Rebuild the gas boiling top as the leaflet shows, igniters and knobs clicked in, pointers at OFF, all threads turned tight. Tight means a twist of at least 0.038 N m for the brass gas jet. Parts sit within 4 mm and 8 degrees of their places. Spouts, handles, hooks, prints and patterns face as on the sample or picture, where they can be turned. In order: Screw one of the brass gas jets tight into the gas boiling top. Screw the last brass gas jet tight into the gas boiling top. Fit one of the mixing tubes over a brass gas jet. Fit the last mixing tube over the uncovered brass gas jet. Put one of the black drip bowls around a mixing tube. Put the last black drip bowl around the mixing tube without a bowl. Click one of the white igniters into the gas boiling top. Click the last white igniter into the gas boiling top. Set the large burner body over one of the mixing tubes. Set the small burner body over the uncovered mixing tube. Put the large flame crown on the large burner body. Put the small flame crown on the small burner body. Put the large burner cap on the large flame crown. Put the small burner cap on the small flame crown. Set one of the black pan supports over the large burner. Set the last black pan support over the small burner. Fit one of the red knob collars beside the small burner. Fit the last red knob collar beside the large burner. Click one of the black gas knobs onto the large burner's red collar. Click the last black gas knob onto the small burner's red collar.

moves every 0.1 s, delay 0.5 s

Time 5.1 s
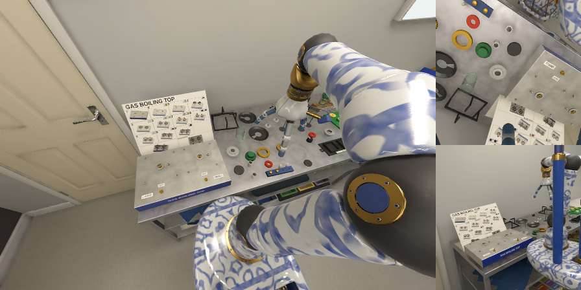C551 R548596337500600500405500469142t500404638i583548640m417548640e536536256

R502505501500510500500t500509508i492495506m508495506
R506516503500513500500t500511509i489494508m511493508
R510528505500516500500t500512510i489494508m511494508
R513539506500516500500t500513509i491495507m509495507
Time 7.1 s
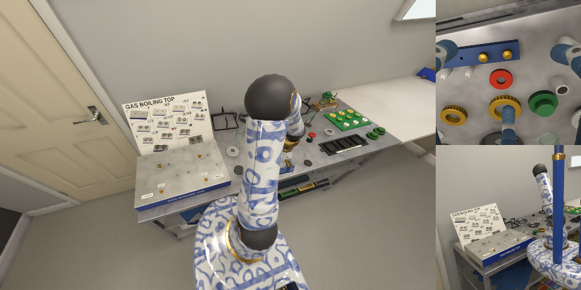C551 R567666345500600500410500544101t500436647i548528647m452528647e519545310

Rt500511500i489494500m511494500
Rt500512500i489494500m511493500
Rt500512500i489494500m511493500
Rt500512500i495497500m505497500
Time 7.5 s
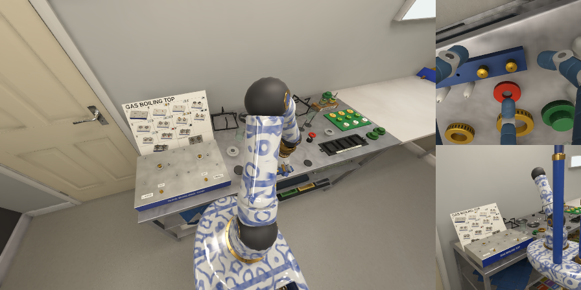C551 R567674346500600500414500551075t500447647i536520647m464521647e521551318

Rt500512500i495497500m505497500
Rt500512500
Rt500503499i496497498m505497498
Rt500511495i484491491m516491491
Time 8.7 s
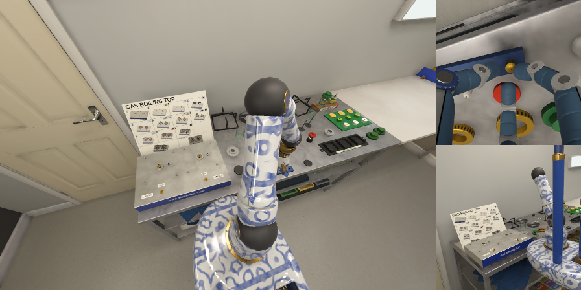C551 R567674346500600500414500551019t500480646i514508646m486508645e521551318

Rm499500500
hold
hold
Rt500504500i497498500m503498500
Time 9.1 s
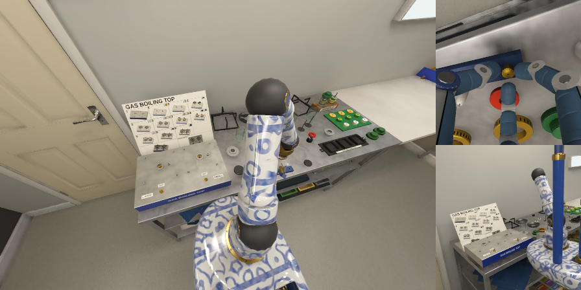C551 R566678346500600501414499551018t500482646i514508646m486508646e522552320

Rt500505500i496497500m504498500
Rt500505500m504498500
Rt500505500i495497500m504498500
R501501501t500501500i495497500m505498500
Rm500500499
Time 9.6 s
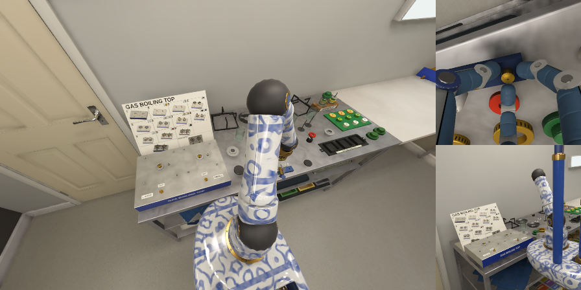C551 R566680346500600501414499552022t500481647i516510647m484509646e523553321

Rt500500499i493496499m500500499
hold
Ri493496499
Ri492496498
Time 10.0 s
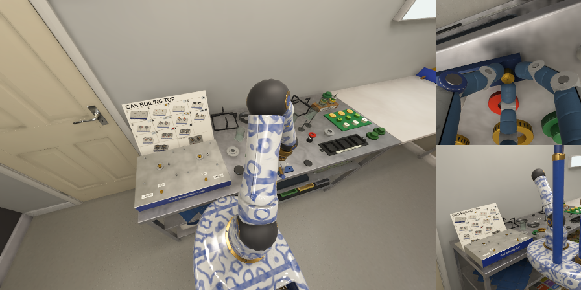C551 R566680346500600501414499552015t500486647i515509647m487507647e523553321

Ri492495498
Ri491495498
Rt500503499i494497497m505497498
Rt500507497i490495494m509495496
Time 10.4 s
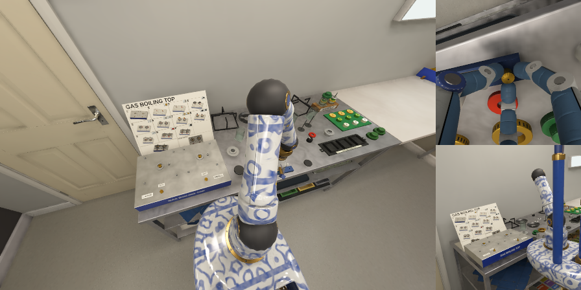C551 R566680346499600501414499552014t500485647i513507648m487508647e523553321

Rt500510496i487493492m512493494
hold
R502500501
R502497501t500508496
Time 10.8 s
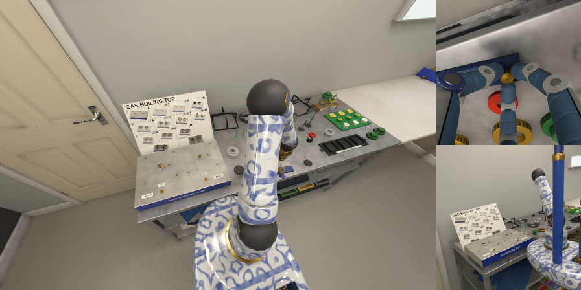C551 R566680346499600501414499552012t500485647i510506649m487508647e523553321

R501493500
R500490500
R499489500500499500500
R499486500500494500500
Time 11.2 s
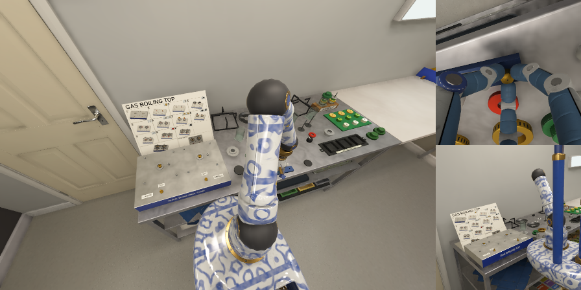C551 R566680346499600501414499552010t500487646i510506647m488507646e523553321

R498483500500488500500
R495483500500484500500
R491484500500483500500
R487485500500482500500e492491485
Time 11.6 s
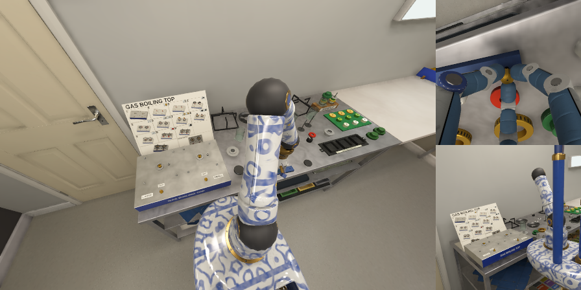C551 R567677346500600501414499551010t500487646i510506647m488507646e523552320

R484486500500482500500
R480487500499482500500i489493494m510493494
R478487499499482500500
R474488500500482500500
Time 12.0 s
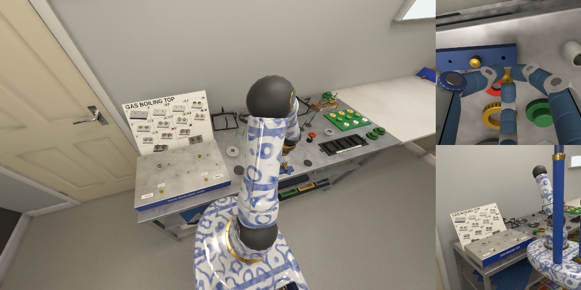C551 R565670346500600501406499534010t500487646i510506647m488507646e521548314

R471489500500482500500
R468490500499482501500
R466491501498482501500
R464492501498482501500
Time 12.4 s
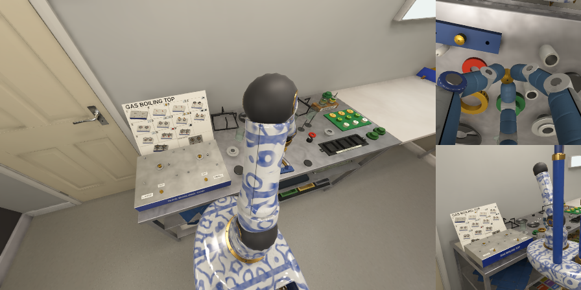C551 R557664346500600501400500506010t500487646i510506647m488507646e518543306

R461492500497483501500
R459493500498483501500
R457494500499482501500
R456495500500482500500
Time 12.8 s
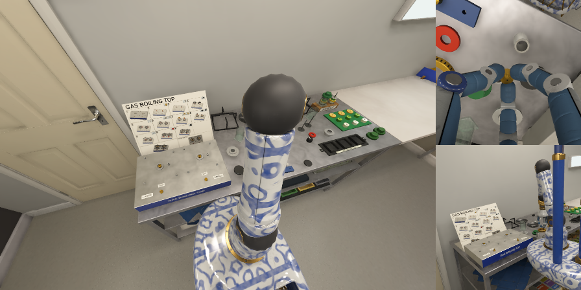C551 R544659346500600500402500479010t500487646i510505647m488507646e516539297

R454495500501482500500
R453496499502482501500
R452496499503482502500
R452496500502482501500
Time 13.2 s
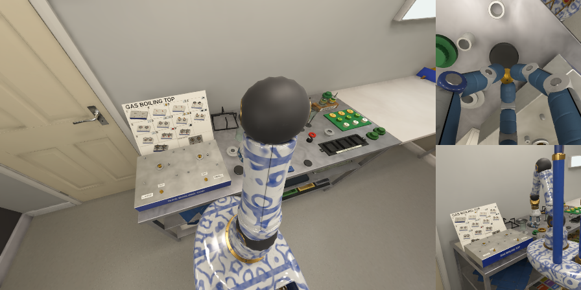C551 R528656346500600497410498456010t500487646i510505647m488507646e514537291

R451496501501482501500
R451497501500482501500t499509495i490493494m510492493
R451497500500482501500e481504503
R452497500500483501500
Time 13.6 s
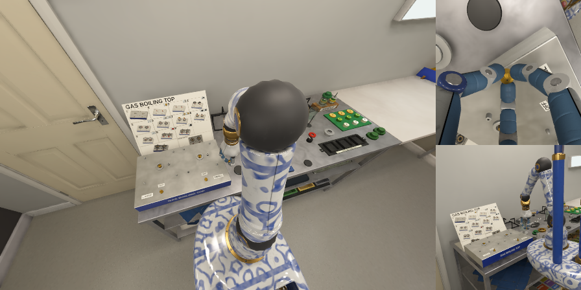C551 R505654346501600499428500430010t500487646i510505647m488507646e511537287

R453497500500482501500
R454497501500482501500
R455498501500482501500
R457499500500482500500
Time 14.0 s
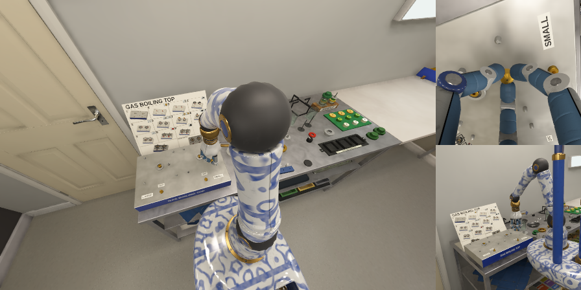C551 R483652346500600500451501413009t500486646i510505647m488506646e506537287

R458500500500482500500
R460500500500483501500
R462501501500483501500
R465502501500482501500t499509495i491494495m510493494e481511506
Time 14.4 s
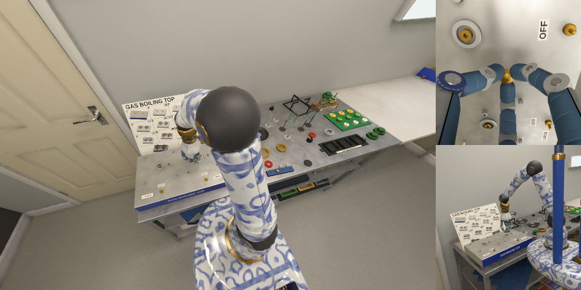C551 R462651346500600500476500403009t500486646i510505647m488506646e497540289

R467502500500482501500
R470503500500482501500
R474504500500482501500
R476505500500482501500
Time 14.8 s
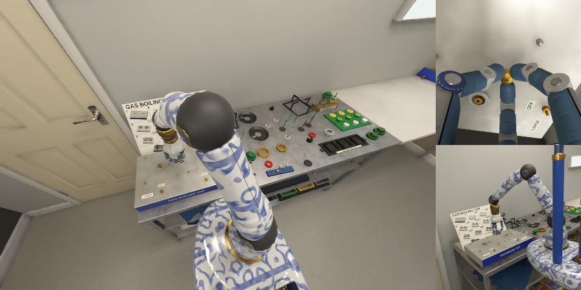C551 R444651346500600500503500400009t500486646i510505647m488506646e489544293

R479505500501482500500
R483506501501482500500
R486508500500482501500
R490509500500483501500e499507512
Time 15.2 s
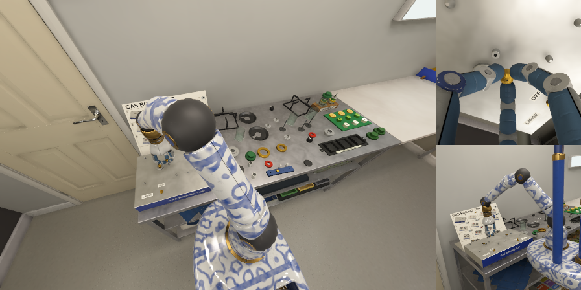C551 R430652346500600500531500405010t500486646i510505647m488506646e481549296

R493509500500484500500e502506514
R496508501500487500500e503505512
R498506500500491501500e503503509
R500503500
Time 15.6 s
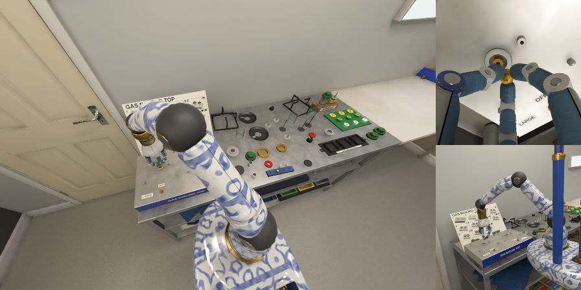C551 R421655346500600500556500417010t500486646i510505647m488506646e476554299

R501501500500499500500
hold
hold
R500502500
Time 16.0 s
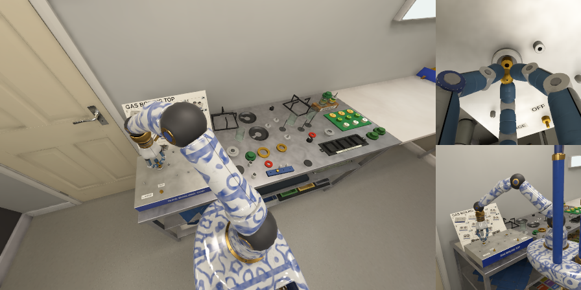C551 R418659346500600500573500432010t500486646i510505647m488506646e476557305

R500505501e501502505
R500507501e502503507
R500506500e502503506
R500504499
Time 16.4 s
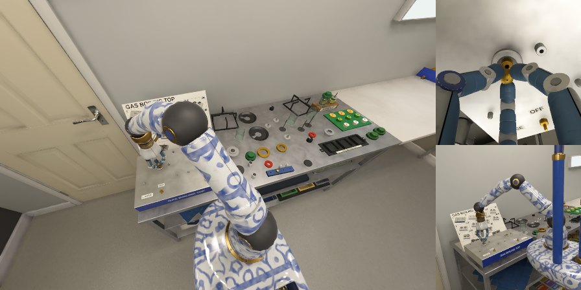C551 R418659346500600500575500434010t500486646i510505647m488506646e477557306

R500504500
hold
hold
R500500500
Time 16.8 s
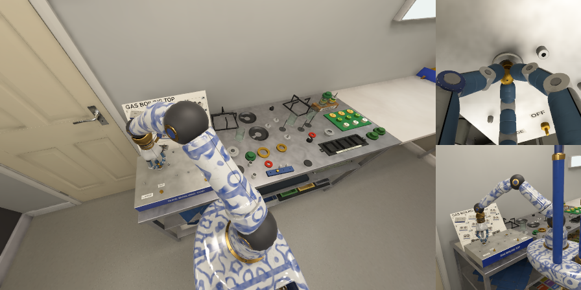C551 R418661346500600500575500434009t500486646i510505647m488506646e477558307

R500497500
R500495500e505498503
R501493500e507498504
hold
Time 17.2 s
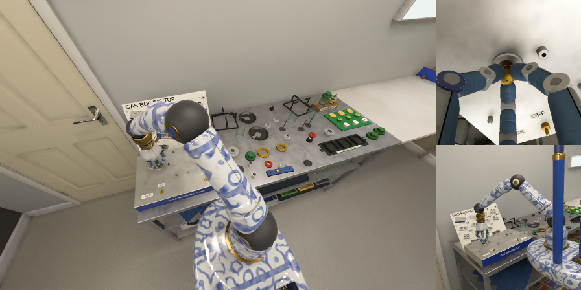C551 R417661346499600500575501434009t500487645i510505647m488506645e477558308

R500498500
hold
hold
R501503500
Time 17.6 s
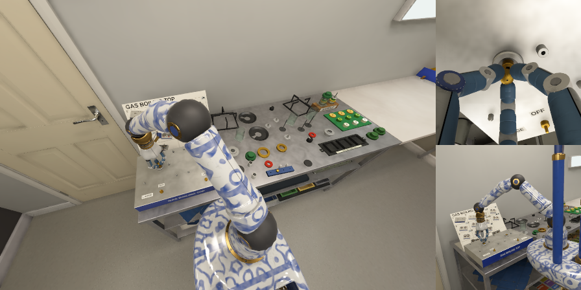C551 R418660346500600500575500433009t500486645i510505647m488506645e478558309

R501507499500500501500e502502505
R501508499e503502507
R501506500e502503506
R500505500
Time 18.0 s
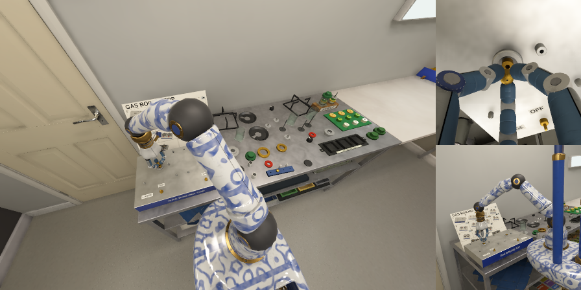C551 R418659346500600500575500434009t500486645i510505647m488506645e479557309

R500504500
hold
hold
R500501500
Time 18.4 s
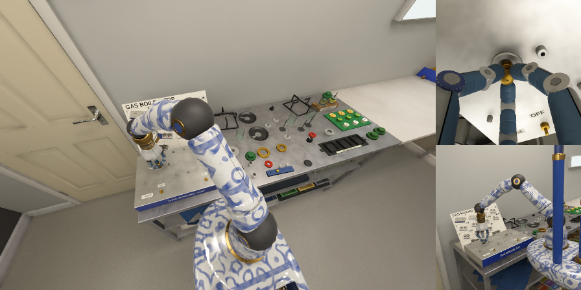C551 R418661346499600500575501433009t500487645i510505647m488506645e480558311

R500498500e503500503
R501495500e505499504
R501493500e504499503
hold
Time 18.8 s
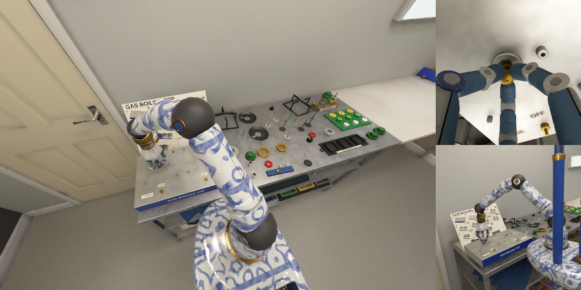C551 R418661346498600500575501434009t500487645i510505647m488506645e480558311

hold
hold
R500502500
R500506501
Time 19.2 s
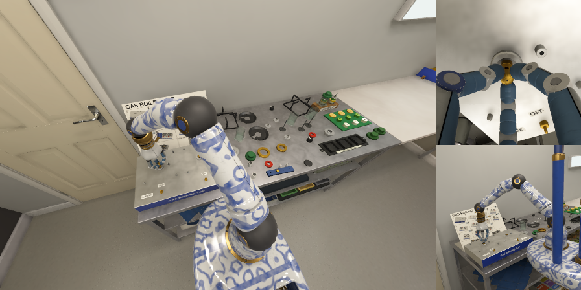C551 R418660346499600500575501433009t500487645i510505648m488506645e482558312

R500507501
R500506500
R500504499
R500504500499500499500
hold
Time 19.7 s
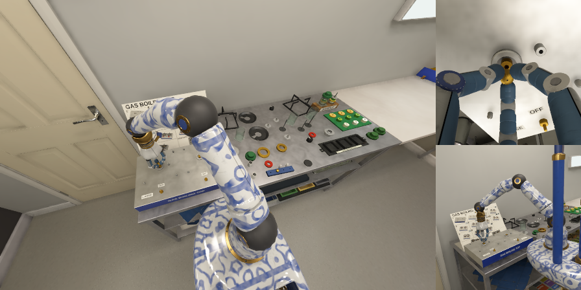C551 R418660346499600500575501434009t500487645i510505648m488506645e482558313

hold
R500500499
R500497499
R500495499
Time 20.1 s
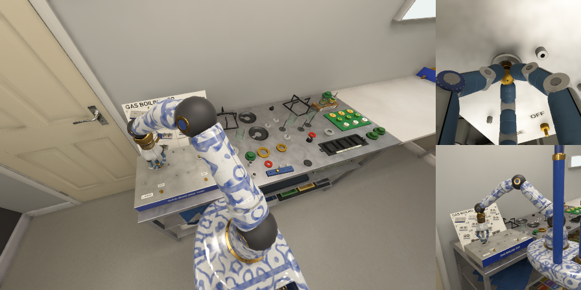C551 R418661347499600500575501433009t500487645i510505647m488506645e481559313

R500493500
hold
R501498500t499509496i491495495m509492495
hold
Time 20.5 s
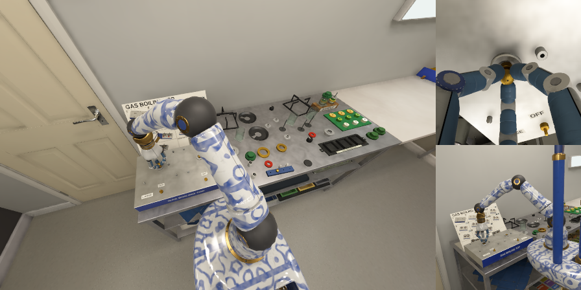C551 R418661347499600500575500433009t500487645i510505648m488506645e481559314

hold
R499501500501500496500
R498502500501500493500
R498502501500500492500
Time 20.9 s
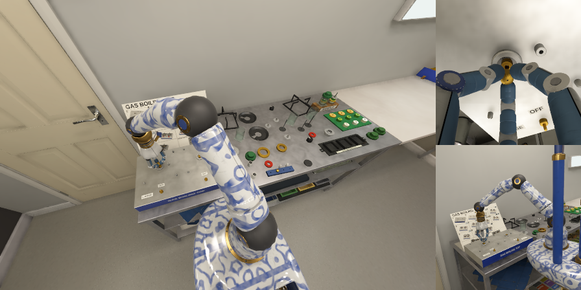C551 R418659346499600499575500433009t500487645i510505648m488506645e482558313

R499502501500500493500
R499501500501500496500
hold
hold
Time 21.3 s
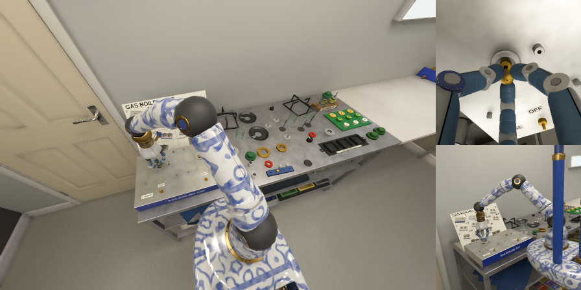C551 R418659346502600500575499433010t500487646i510505648m488506646e481559313

hold
R500502500t499509496m511492494
R500504500
R500505500
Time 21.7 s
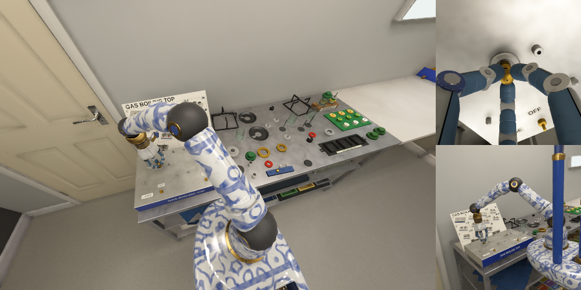C551 R418660346511599500574492433010t500487646i510505648m488506646e476563313

R500504500t499509496m510492494
R501502500
hold
R500501500
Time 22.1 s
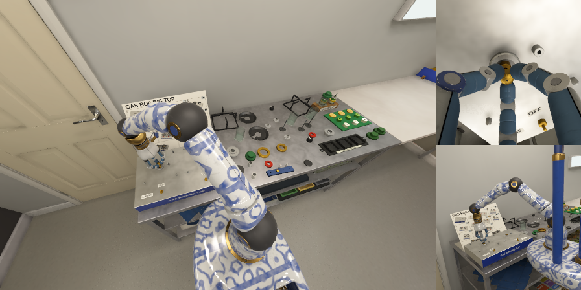C551 R418660346511599501574492433010t500487646i510505648m488506646e476563313

hold
Rt499507497i494496497m507494496
Rt500502499i498499499m503498499
R500501500499500500500t500499500i501500500m499500500
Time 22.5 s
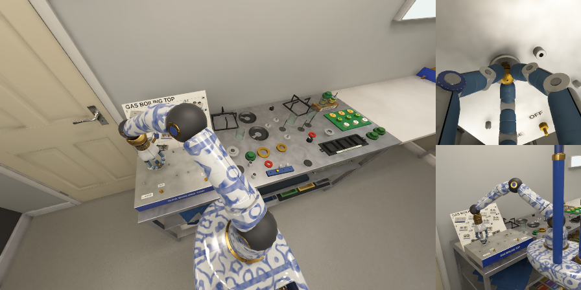C551 R418662347511599501574492433010t500487646i510505648m488506646e476563313

Rt500499500i501501500m499500500
Rt500498500i501501500m498501500
Rt500498500i502501500m498501500
Rt500494500i506503499m495503500
Rt500494500i508505499
Rt500496500i506504499
Rm498502500
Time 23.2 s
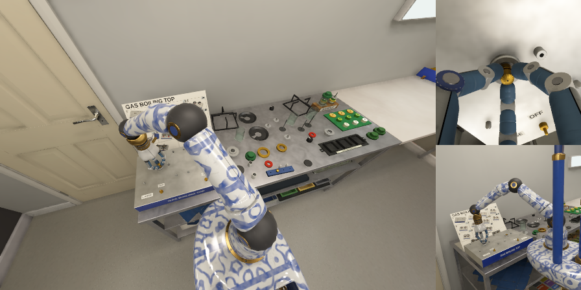C551 R418662346511599500574491434013t500485646i512506648m486507646e476564314

Ri501501500
hold
hold
R501500500500500503500
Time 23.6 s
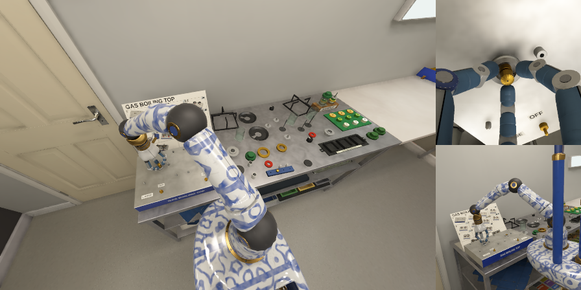C551 R418662346511599500574491434023t500480646i516509647m483509646e476564314

R501500500500500507500
R501499500500500508500
R500499499499500507500
R500500499499500504500
hold
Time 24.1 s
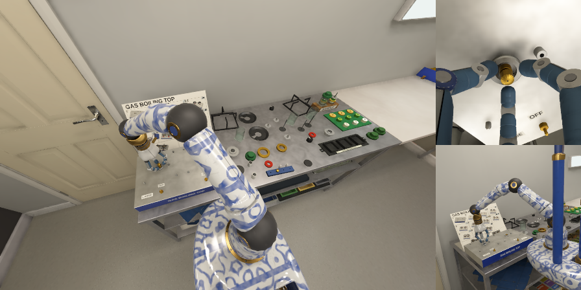C551 R418662346511599500574492434028t500478646i519511647m481511646e476564314

hold
hold
Rt500504501i495498500m504498501
hold
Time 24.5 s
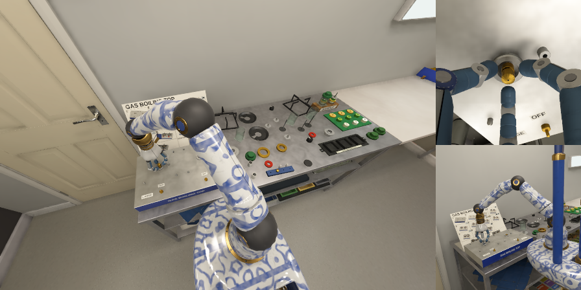C551 R418662346501600500575499434028t500478646i519511647m481511646e480560314

Rt500505500i495497500m504498500
Rt500506500i495497500m505497500
Rt500506500i495497500m505497500
Rt500505500i495497500m505497500
Rt500500499m506497499
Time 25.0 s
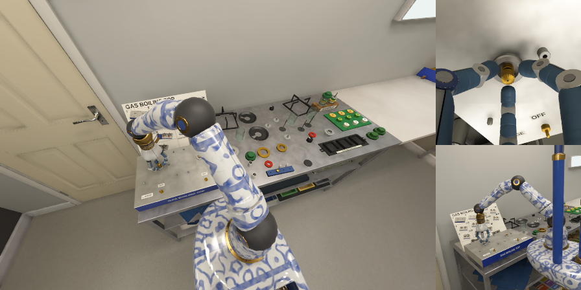C551 R418662346500600499575500434024t500480647i517510647m482510647e481560314

Rt500505498i495497497m505497497
Rt500511494i487492492m512493492
Rt500517491i481489486m519489487
Rt500518490i479488485m520488486
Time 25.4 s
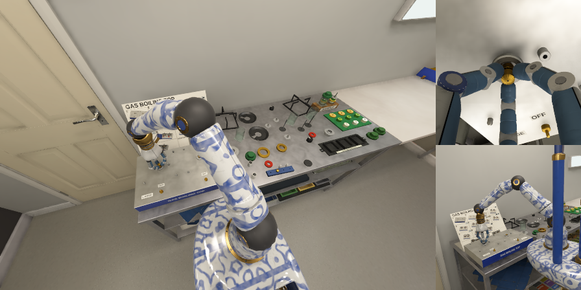C551 R418662346500600499575500434012t500486647i512507647m487507647e481560314

Rt500517491i480488486
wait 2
R500499500500511500500
R500499500500524500500
R500499500500537500500
R500499500501547500500
R500499500501551500500
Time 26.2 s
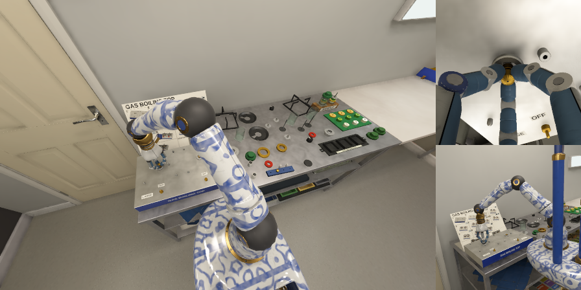C551 R418663346500600499575499434009t500487646i510506646m489506646e481560314

R500499500500552500500
R500499500500552500500e490498487
R500499500500552500500
R500499500500552500500
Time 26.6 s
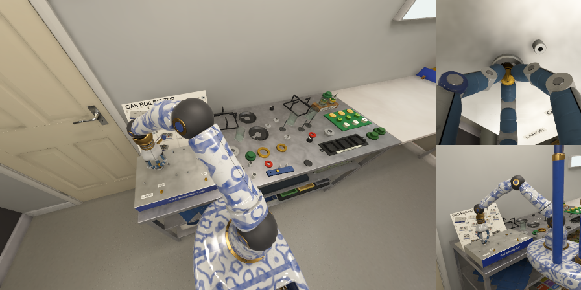C551 R418663346500600499548499412009t500487646i510506646m489506646e479560312

R500499500500552499500
R500499500500552499500
R500499500500552500500
R501499500500552500500
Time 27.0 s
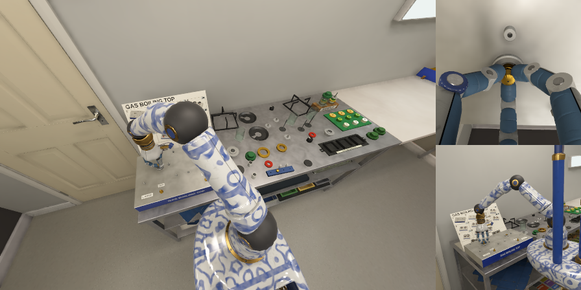C551 R418663346499600500472499404009t500488646i510506646m489506646e476559307

R501499500500552500500e490502487
R501499500500552500500
R501499500500552500500
R500499500500552499500
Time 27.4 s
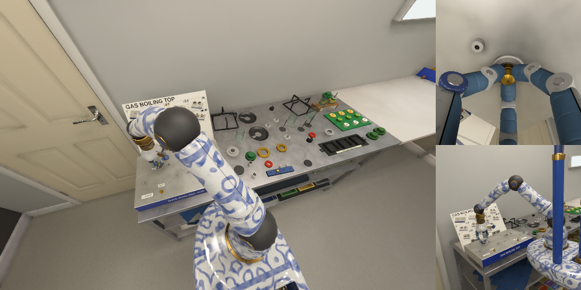C551 R418663346500600499412500453009t500488646i510506646m489506646e472559303

R500499500500552499500
R501500500500552500500
R501499499500552500500
R501499499500552500500e489505487
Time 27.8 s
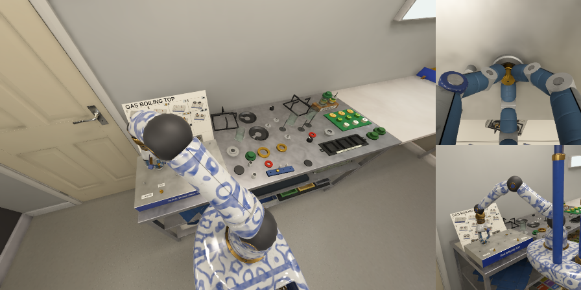C551 R418663346499600499402499522009t500488646i510506646m489506646e468559297

R501500499500552500500
R501500499500552499500
R501499500500552499500
R500500499500552500500
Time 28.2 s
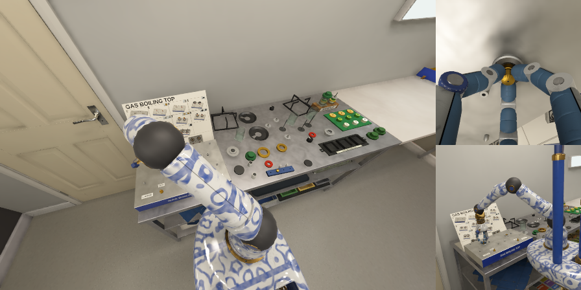C551 R417663346499600499456500590009t500488646i510506646m489506646e465561293

R500500499500552500500
R501499499500551500500
R500500499500552499500e489509488
R500500499500552499500
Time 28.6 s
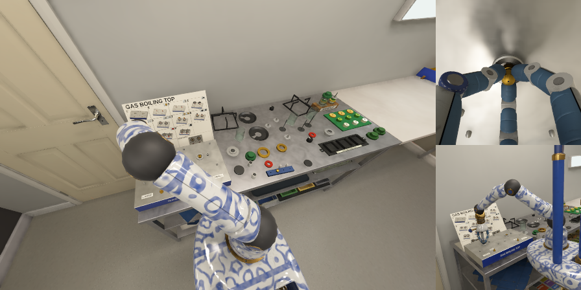C551 R417663346499600499534501594009t500488646i510506646m490507646e460563288

R500500499500552500500
R500500499500552500500i480487486m518487487
R500499499500550499500e491512490
R500500499500541499500
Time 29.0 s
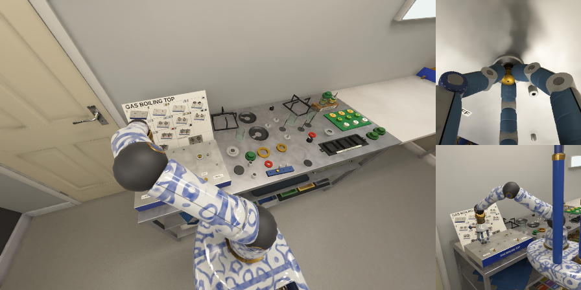C551 R418663346499600499591501542009t500488646i510506646m490507646e457566284

R500500499500529500500
R500499500500515500500
R500499500500505500500
hold
